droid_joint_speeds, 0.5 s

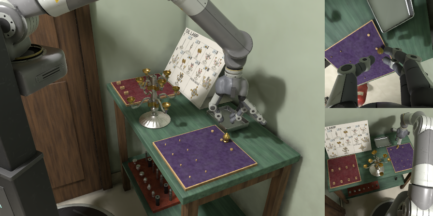R joints 63 64 7 69 -24 56 2, 413 -577 120, -1 1 -100, 33 -94 -1, 21, tips 0 -23 175, 30 21 178, 0 21 178, -30 125 157. Torso joints 915. Base. Camera -516 -772 712, 77 38 -51, 44 -90 -1

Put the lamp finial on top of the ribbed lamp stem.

[0.00, 0.11, -0.01, -0.09, 0.00, -0.02, -0.03, 0.86, 0.000, 0.000, 0.000, 0.000, 0.000, 0.000, 0.000, 0.000, 0.000, 0.000, 0.000, 0.000, 0.000, 0.000, 0.000, 0.000]
